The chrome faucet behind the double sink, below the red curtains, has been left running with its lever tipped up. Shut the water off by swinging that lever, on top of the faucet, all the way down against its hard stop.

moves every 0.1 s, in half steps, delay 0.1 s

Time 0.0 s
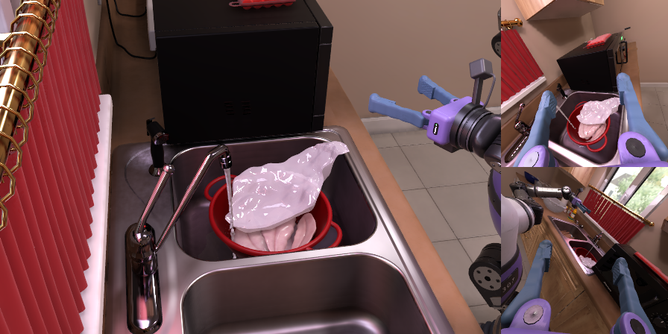C538 R644617569445507417420469551100e699685640 L562617449442507581581504558100e659655382

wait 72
L473502497491496499460
L445502492481492497460
L421504488473488494460
L407506484468486490460
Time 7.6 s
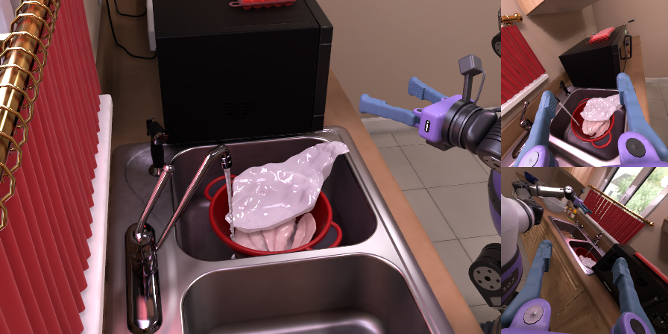C538 R644617569445507417420469551100e699685640 L554618448439516577579509561088e652645382

L400508484465486491460
L399508482466484494460
L399508482467484492460
L401506482465484491467
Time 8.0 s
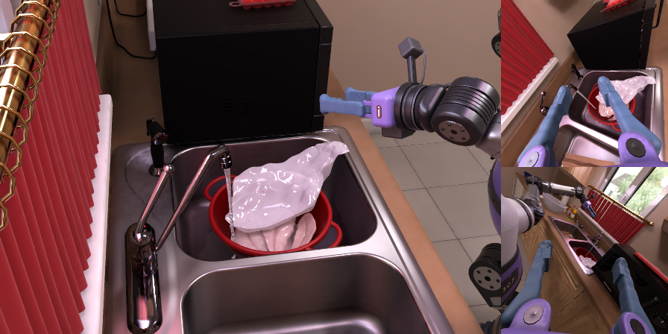C538 R644617569444507417420469551100e699685640 L532619444433539563573520565020e635630385

L399508482464484493500
L401510482466484494500e414464541
L410510483470484494500e423470542
L419508484472486495500e434470545
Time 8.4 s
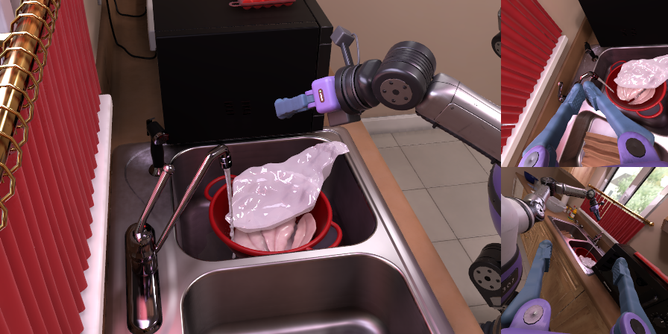C538 R644617569444507417420469551100e699685640 L513621440431556546569531566000e621622392

L425508483472488495500
L422510484472488495500
L421510485472488495500
L416514485470486494500
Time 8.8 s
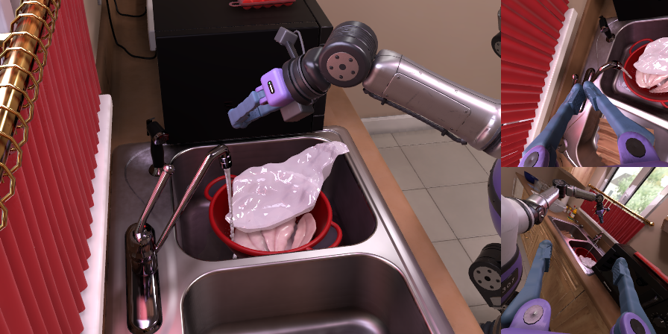C538 R644617569444507417420469551100e699685640 L495623436431567526564542564000e607613403

L410516483467486495500
L414520485469488496500
L424522487472488495500
L442520490476490496500
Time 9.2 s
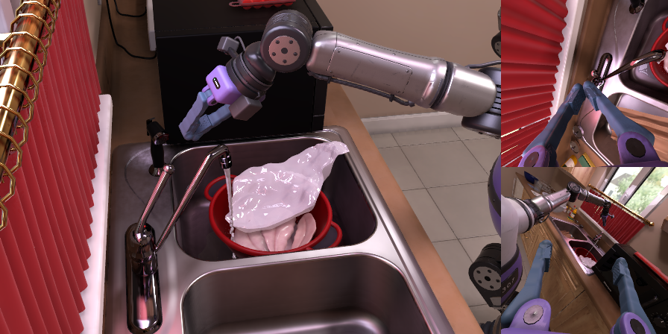C538 R644617569444507417420469551100e699685640 L475628432434575500561553559000e587607430

L457516495481494499500
L475508498490496501500
hold
hold
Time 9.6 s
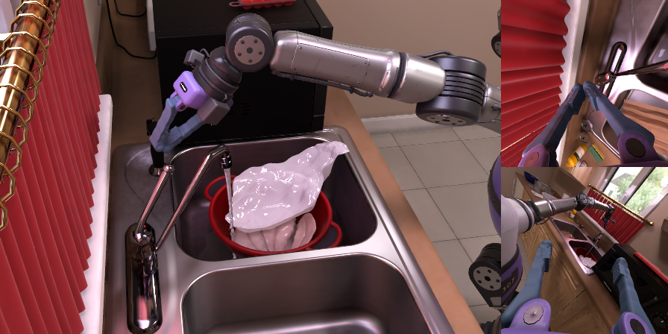C538 R644617569444507417420469551100e699685640 L467632430436576489559558555000e580611440

hold
L500500500
hold
hold
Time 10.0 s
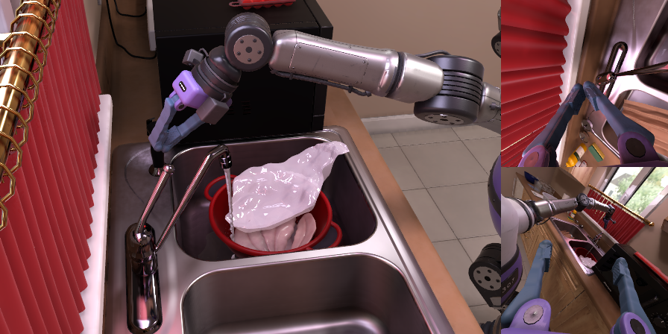C538 R644617569445507417420469551100e699685640 L467631431435575489559559555000e580611440

hold
hold
hold
hold
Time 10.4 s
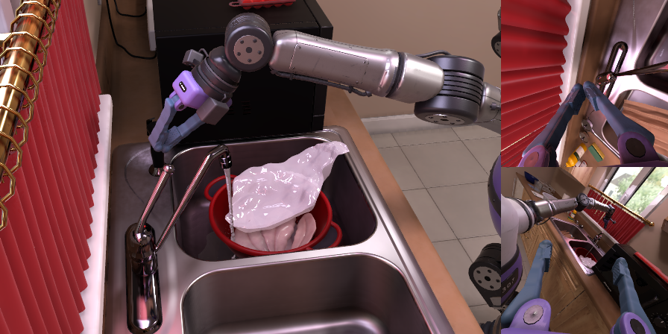C538 R644617569445507417420469551100e699685640 L467631430435575489559559556000e580611440

hold
hold
hold
hold
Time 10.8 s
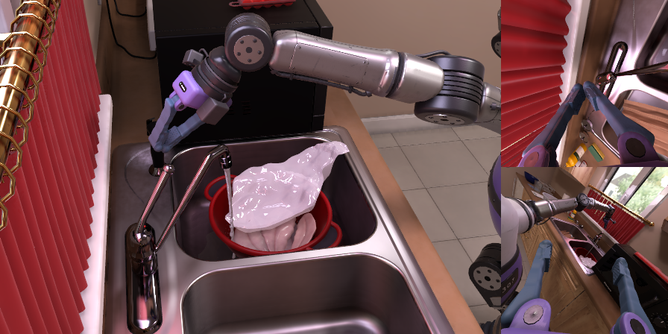C538 R644617569445507417420469551100e699685640 L467631430435575489559559556000e580611440

hold
hold
hold
hold
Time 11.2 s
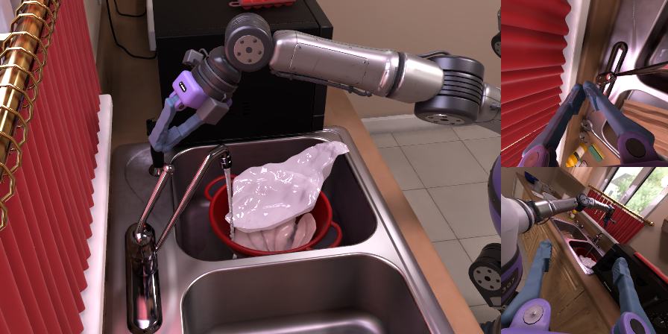C538 R644617569445507417420469551100e699685640 L467631430435575489559559556000e580611440

hold
hold
hold
hold
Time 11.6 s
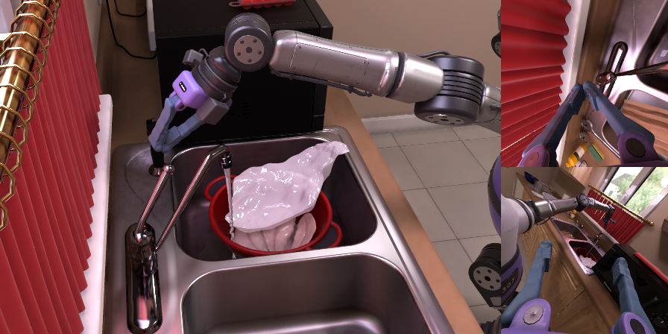C538 R644617569445507417420469551100e699685640 L467631430435575489559559556000e580611440

hold
hold
hold
hold
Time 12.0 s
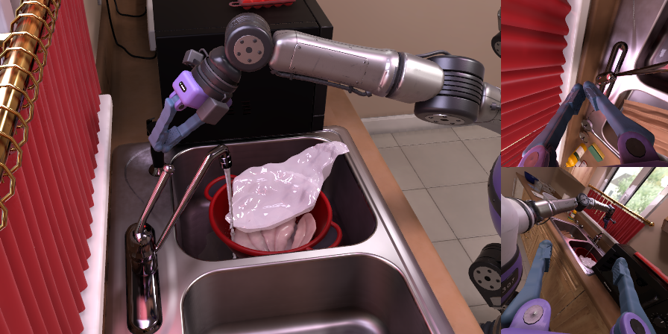C538 R644617569445507417420469551100e699685640 L467631431435575489559559556000e580611440

hold
hold
hold
hold
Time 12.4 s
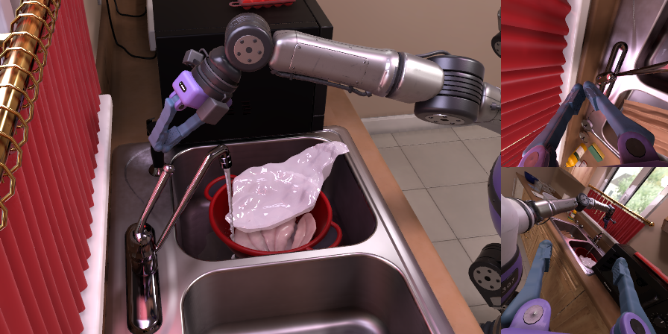C538 R644617569445507417420469551100e699685640 L467631431435575489559559556000e580611440

hold
hold
hold
hold
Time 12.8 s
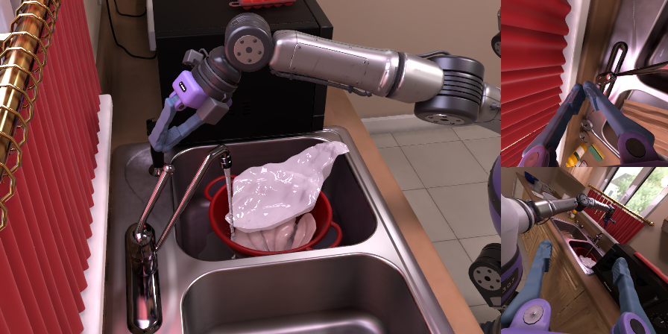C538 R644617569445507417420469551100e699685640 L467631431435575489559559556000e580611440

hold
hold
hold
hold
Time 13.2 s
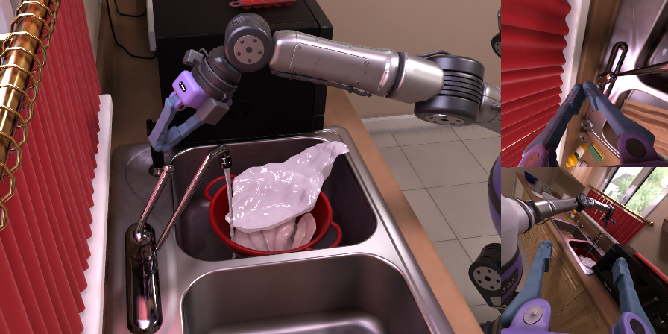C538 R644617569445507417420469551100e699685640 L467631431435575489559559556000e580611440

hold
hold
hold
hold
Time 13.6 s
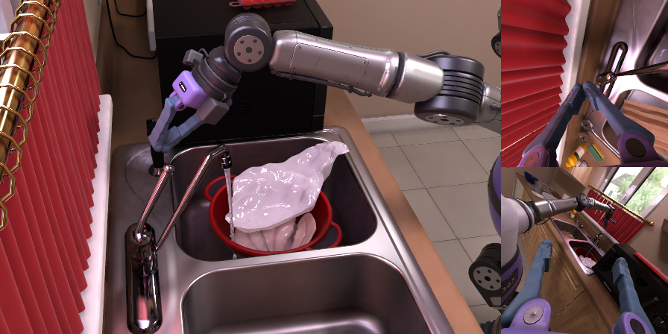C538 R644617569445507417420469551100e699685640 L467631430435575489559559556000e580611440

hold
hold
hold
hold
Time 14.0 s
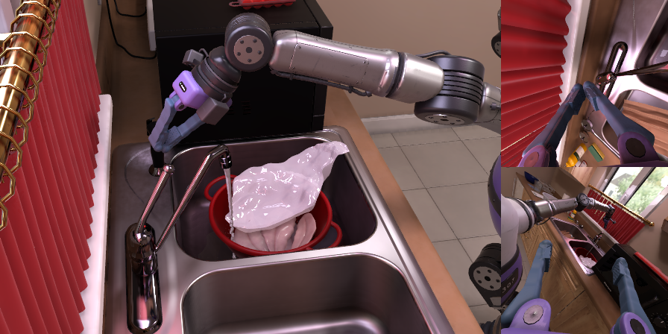C538 R644617569445507417420469551100e699685640 L467631430435575489559559556000e580611440

hold
hold
hold
hold
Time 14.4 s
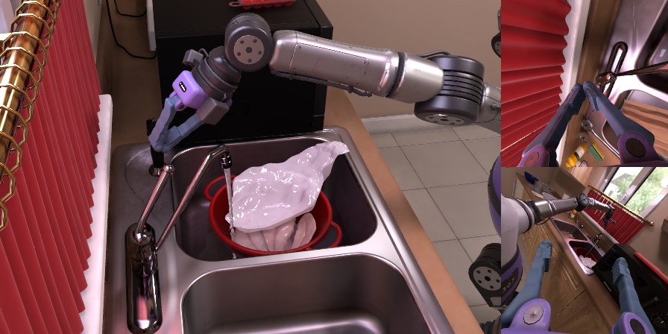C538 R644617569445507417420469551100e699685640 L467631431435575489559559556000e580611440

hold
hold
hold
L493522500
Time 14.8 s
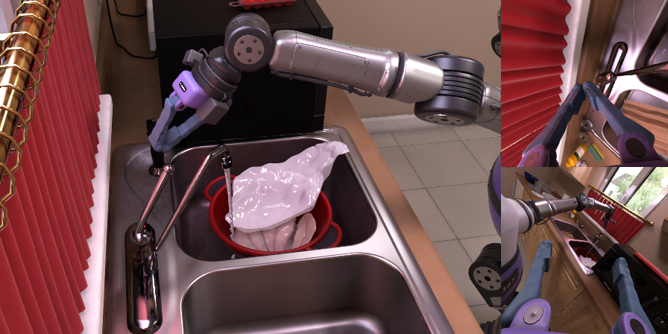C538 R644617569445507417420469551100e699685640 L467631431435575489559559556000e580611440

L488546499
L485556497
L488550499
L499542509
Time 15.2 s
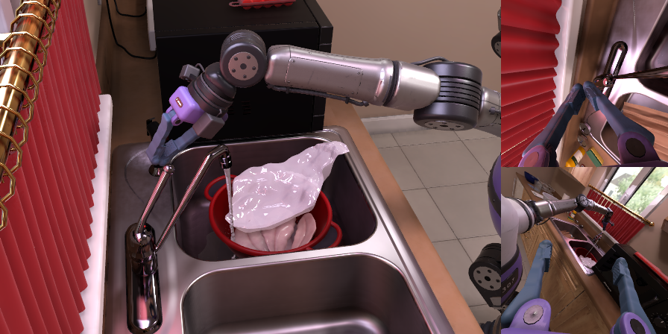C538 R644617569445507417420469551100e699685640 L465639430435575489559559555000e579614438

L510534517
L514528519
L513528516
L512530515
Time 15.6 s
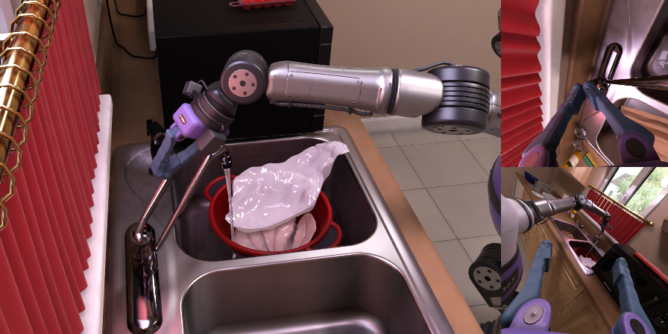C538 R645617569445507417420469551100e699685640 L466647433435575489559559555000e582612434

L511528512
L508522510
L506518509
hold
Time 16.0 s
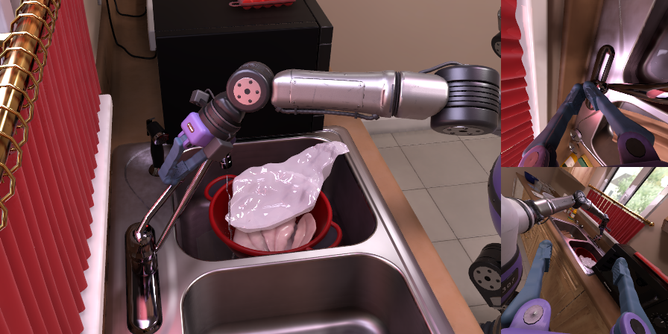C538 R644617569445507417420469551100e699685640 L468653436435575488558559555000e584611432

hold
L503514507
hold
L503510507499502497540
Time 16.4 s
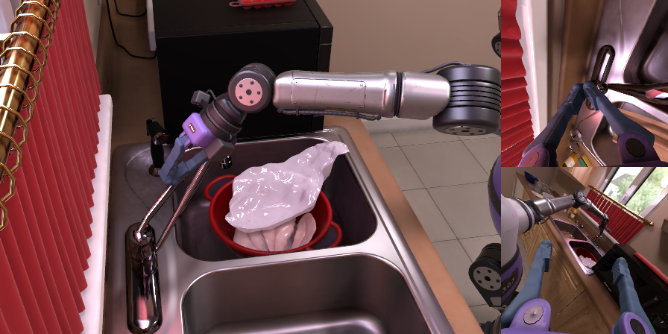C538 R645617569445507417420469551100e699685640 L468653436434574488558560555000e584611431

L501486503499502497540
L503458502501500496540
L520432506503500492540
L542426513503500488540
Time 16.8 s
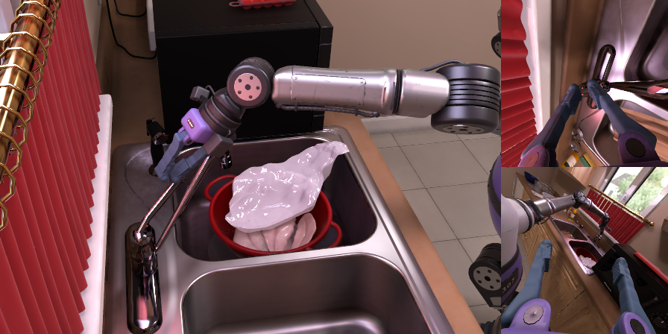C538 R644617569445507417420469551100e699685640 L469647436436576489560558555038e585609433

L557432512502500487540
L566444513500500486540
L576454513503500485517
L579462515503500485500
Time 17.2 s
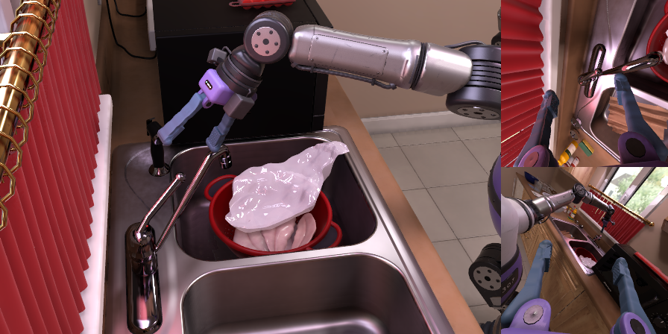C538 R644617569445507417420469551100e699685640 L482633439444582490565551556100e592600430

L573472513502500487500
L564480512501500488500e533484476
L550486507502500489500
L537492506503500492500
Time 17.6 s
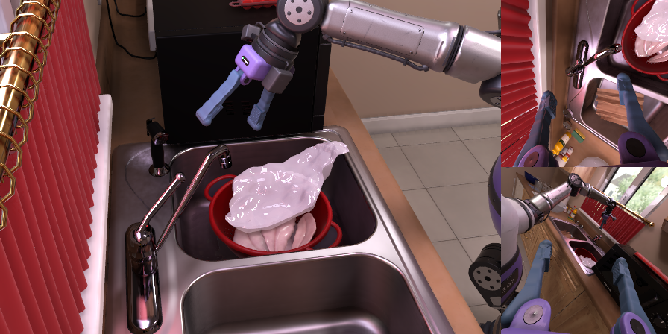C538 R644617569445507417420469551100e699685640 L498627442451587491569545556100e600596425

L519498503
L506500502
hold
hold
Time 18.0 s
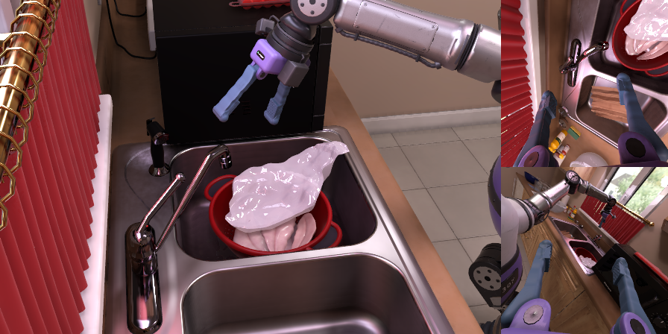C538 R644617569445507417420469551100e699685640 L502626443453588492570542557100e602596424

hold
hold
hold
hold
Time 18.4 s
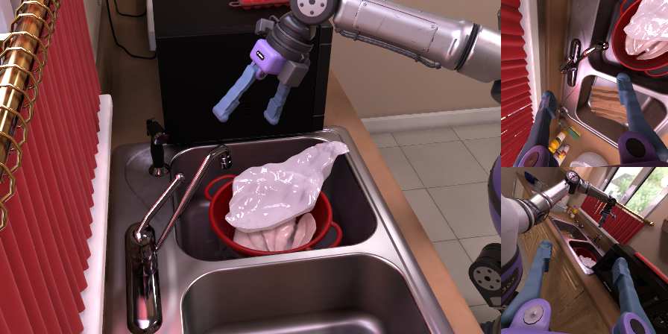C538 R644617569445507417420469551100e699685640 L501626443454588492571542557100e602596424

hold
hold
hold
hold
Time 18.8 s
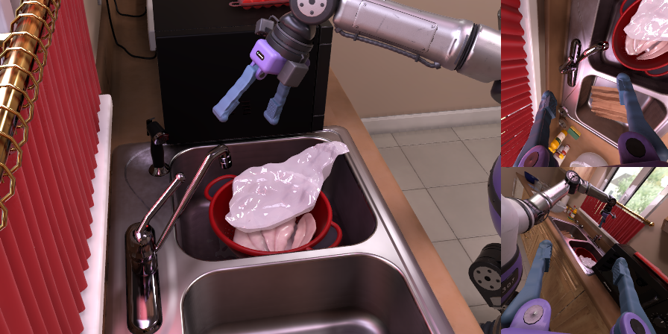C538 R644617569445507417420469551100e699685640 L501626443453588492571542557100e602596424

hold
hold
hold
hold
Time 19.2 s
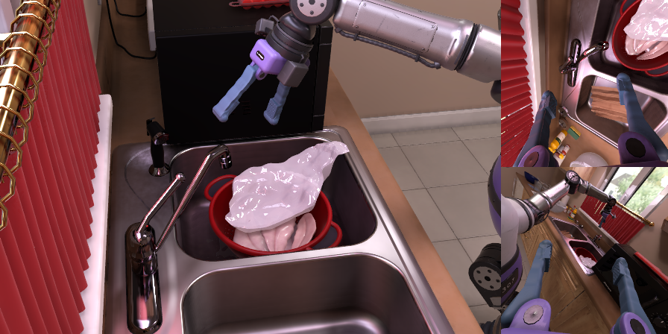C538 R644617569445507417420469551100e699685640 L501626443453588492571542557100e602596424

hold
hold
hold
hold
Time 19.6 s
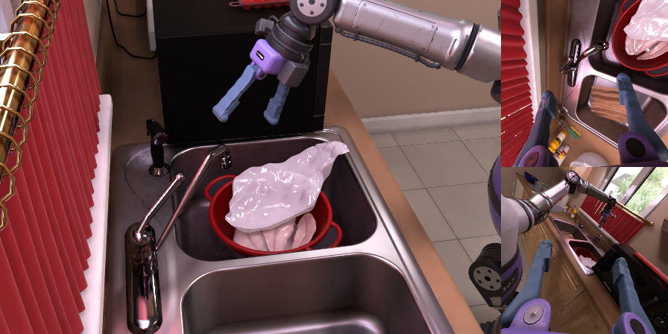C538 R644617569445507417420469551100e699685640 L501626443453588492571542557100e602596424

done
